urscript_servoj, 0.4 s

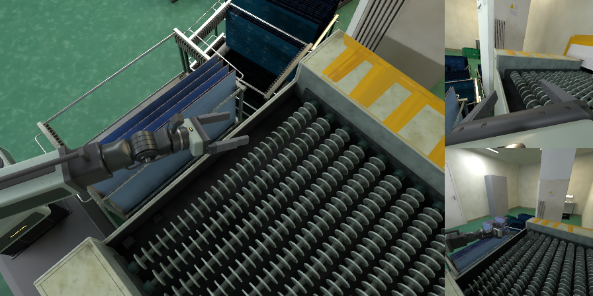R joints -68 54 0 -15 -22, 363 759 925, 37 89 -26, 89 -26 37, 110. Torso joints 491. Camera 663 463 1737, -31 26 -91, 68 73 -2
servoj([-1.1795, 0.054, -0.0009, -0.2624, -0.3887])
rq_move(1)
set_torso([0.491])

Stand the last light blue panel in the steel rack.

halt
